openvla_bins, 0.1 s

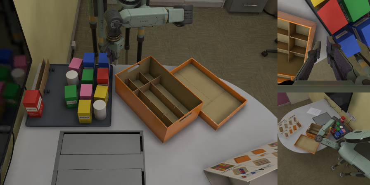R -123 -159 1272, -6 62 78, -82 -48 31, 14. Base. Camera 1098, 6 -61 -79

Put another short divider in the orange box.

110 122 130 129 123 122 30 128 128 128
